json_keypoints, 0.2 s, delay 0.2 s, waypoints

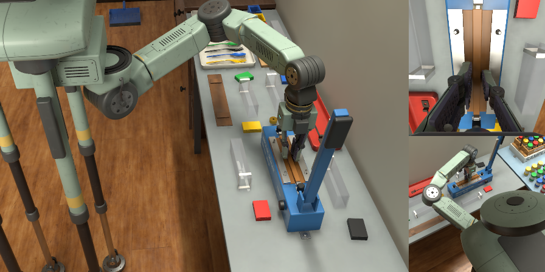R 684 -164 98, 0 0 -100, -100 0 0, 15. Base. Camera 354 -1019 921, 9 75 -66, 99 -11 1
{"arm": {"points": [684.8, -163.6, 218.4, 702.1, -163.6, 98.3, 666.8, -163.6, 98.4]}, "base": [0.0, 0.0, 0.000]}

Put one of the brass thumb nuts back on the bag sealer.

{"arm": {"points": [685.8, -148.9, 256.4, 702.6, -153.0, 136.3, 668.3, -144.7, 136.4]}, "base": [-0.1, -0.5, 0.000]}
